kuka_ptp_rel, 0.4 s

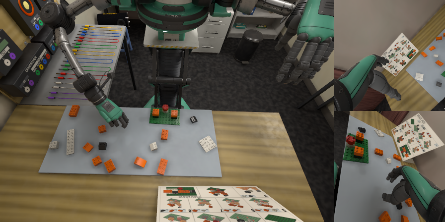R joints 36 67 -55 107 82 -44 -27, 435 -226 94, 1 -1 -100, 58 82 0, 42, tips 15 18 124, 24 75 125, 7 76 126, -10 40 66, -21 39 59. L joints 80 61 -37 109 79 -99 25, 458 261 486, 0 0 -100, -97 25 0, 96, tips 15 12 123, 21 -106 124, 4 -106 125, -13 -107 122, -28 -104 102. Torso joints 345. Base. Camera 773 -18 739, -53 1 -85, -3 100 3

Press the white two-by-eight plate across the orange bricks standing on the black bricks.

R: PTP_REL {A1 -2.13, A2 3.02, A3 1.06, A4 0.52, A5 -11.92, A6 3.76, A7 21.72}
R: GRIP(42.1)
